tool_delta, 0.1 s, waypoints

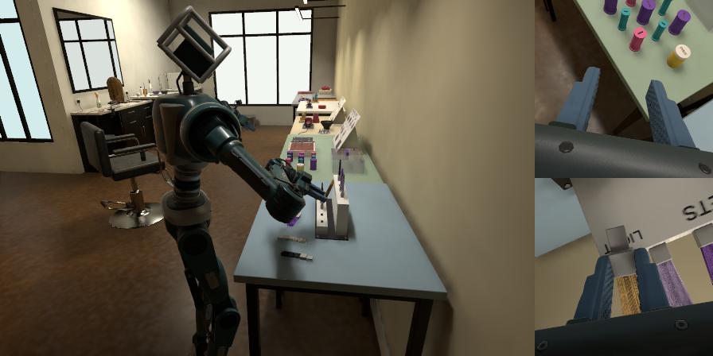R 195 471 1026, 85 52 -4, 16 -19 97, 21. L -102 351 1688, 58 62 53, 68 0 -74, 44. Base. Camera 619, -1 36 93, 100 2 0

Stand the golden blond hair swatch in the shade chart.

R514519496502485493489 L500499500501501500500 B500500500
